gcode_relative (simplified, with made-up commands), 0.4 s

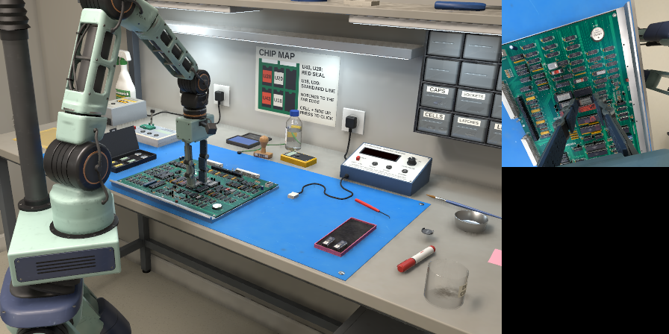R 336 260 48, 1 1 -100, -80 -59 -1, 36. Base. Camera 84 -1146 617, 26 90 -35, 96 -28 1

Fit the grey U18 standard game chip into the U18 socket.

G91 G1 X-0.4 Y0.6 Z-6.2 A0.0 B0.0 C0.0 S51.2
